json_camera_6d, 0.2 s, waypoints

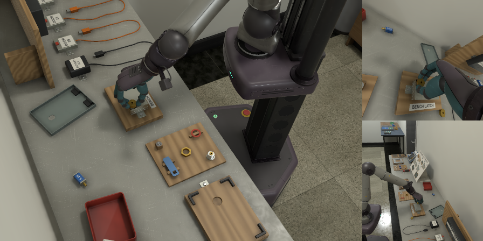R -140 -52 1212, -5 59 81, -99 6 -10, 16, tips 16 31 124, 24 62 125, 6 62 125, -10 42 56, -22 41 51. Base. Camera 1013, 6 -59 -80
{"arm": {"position": [-0.140, -0.052, 1.212], "rotation": [0.108, 0.805, -0.584, -0.993, 0.060, -0.102], "gripper": 0.016, "thumb": [0.016, 0.031, 0.124], "index": [0.024, 0.062, 0.125], "middle": [0.006, 0.062, 0.125], "ring": [-0.010, 0.042, 0.056], "little": [-0.022, 0.041, 0.051]}, "base": [0.000, 0.000, 0.000]}

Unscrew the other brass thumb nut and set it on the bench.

{"arm": {"position": [-0.141, -0.053, 1.212], "rotation": [0.425, 0.743, -0.517, -0.903, 0.314, -0.292], "gripper": 0.001, "thumb": [0.013, 0.043, 0.121], "index": [0.022, 0.058, 0.124], "middle": [0.006, 0.055, 0.123], "ring": [-0.011, 0.042, 0.057], "little": [-0.022, 0.042, 0.050]}, "base": [0.000, 0.000, 0.000]}
